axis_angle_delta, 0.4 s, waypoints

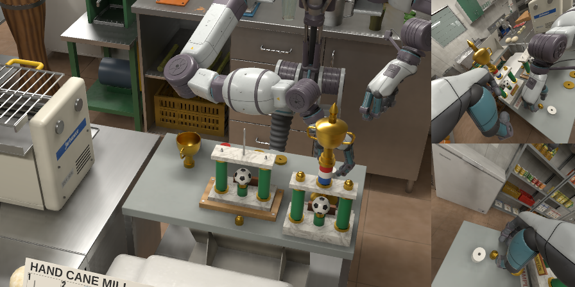R 565 166 74, 0 -1 -100, 31 95 -1, 35, tips 21 30 153, 34 86 154, 9 86 154. L 578 271 284, -1 0 -100, -86 51 1, 29, tips 24 -24 133, 24 -92 135, 9 -54 93. Base. Camera 2157 236 1273, -78 -22 -58, -27 96 0

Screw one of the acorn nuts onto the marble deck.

right position: 0.2 0.0 -5.3; gripper: 3.5; thumb: 0.0 0.0 0.0; index: 0.0 0.0 0.0; middle: 0.0 0.0 0.0
left position: 0.0 0.0 0.0; gripper: 3.0; thumb: 0.0 0.1 0.0; index: 0.0 0.0 0.0; middle: 0.0 0.0 0.0
base: 0.0 0.0 0.0
